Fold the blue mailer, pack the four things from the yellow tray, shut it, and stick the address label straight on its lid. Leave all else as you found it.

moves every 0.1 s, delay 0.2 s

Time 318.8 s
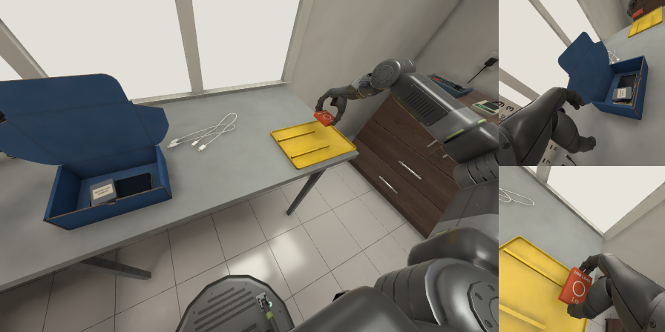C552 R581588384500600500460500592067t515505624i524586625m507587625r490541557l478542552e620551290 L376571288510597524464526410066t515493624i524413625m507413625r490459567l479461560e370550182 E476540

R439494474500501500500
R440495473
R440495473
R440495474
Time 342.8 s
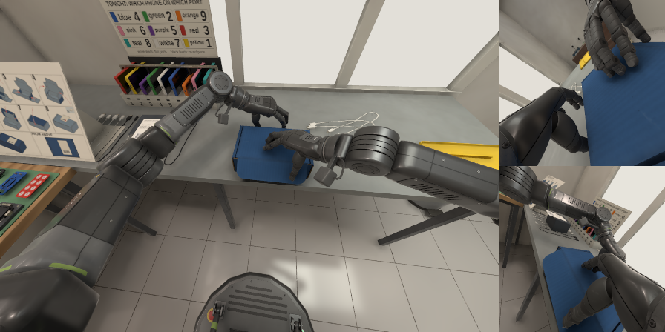C553 R518593326469594516443468575096t516487623i521601626m504606625r487607622l472604602e616563263 L518598368537592513408534517067t515494624i524413626m507413625r490460566l478461559e431573310 E508540

R499494493497519497500
R502498492503521500500t502499500
R503500491506522502500t503497500
R502500492506522502500
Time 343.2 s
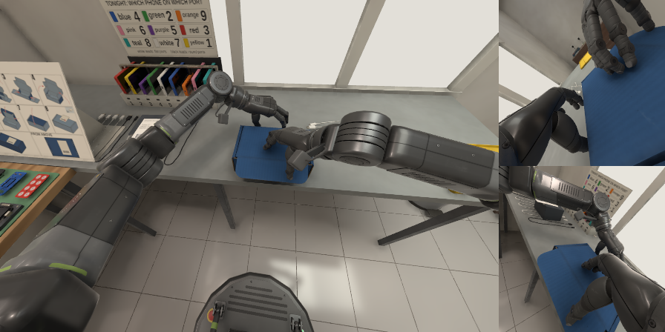C553 R517591324480598509457483589096t512491624i521601626m504606625r487607622l472604602e611558270 L518598368537592513408534517067t515494624i524413626m507413625r490460566l478461559e431573309 E508540

R502500492505522502500t499498500
R499498494505517501500t501498500
R495497498504510501500
R494496500503504500500
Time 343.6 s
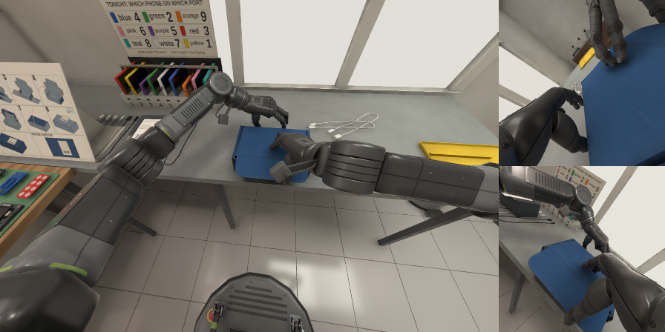C553 R518591321482596522484475596096t514489623i521602626m504607625r487607622l472604602e608562272 L518599368537592513408534517067t515494624i524413626m507413625r490460566l478461559e431573310 E508540

Ri501505498
R499499500501500500500i500504499
hold
R500499499i500503499
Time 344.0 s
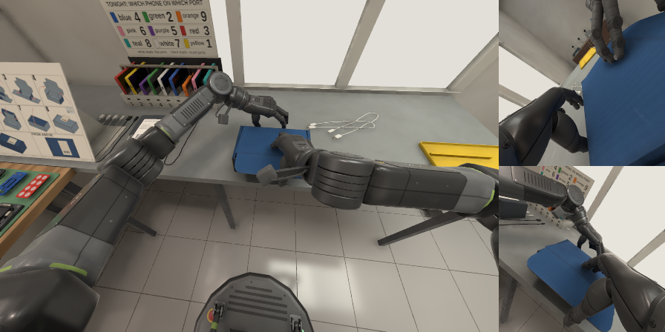C553 R517590321484595527493471596096t515488623i521602625m504606625r487607622l472604602e605563275 L518599368537592513408534517067t515494624i524413626m507413625r490460566l478461559e431573309 E508540

R499499499499498500500
R496498502497492499500e504492499
R493497504495485499500
R492496505495484499500
